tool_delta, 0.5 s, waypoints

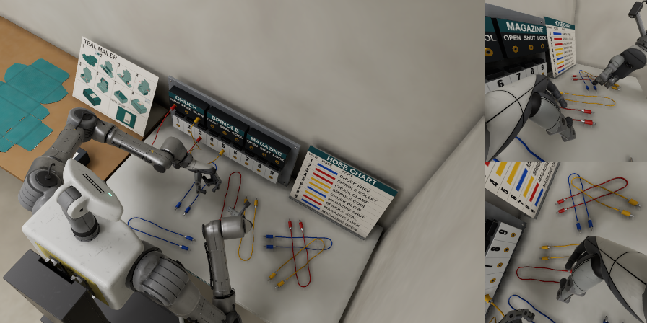R 98 1586 783, -33 55 77, 68 71 -21, 11, tips 16 31 122, 18 70 123, 7 47 80, -11 43 71. L -6 1603 878, 22 77 -60, -97 8 -25, 11, tips 17 -31 122, 18 -70 123, 7 -47 80, -11 -43 71. Base. Camera 1715, 7 84 54, 100 -8 0

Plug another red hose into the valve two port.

R500501499500500500499t500500500i500500500m500500500r500500499 L500463581463502530499t500500500i500500500m500500500r500500499 B500500500
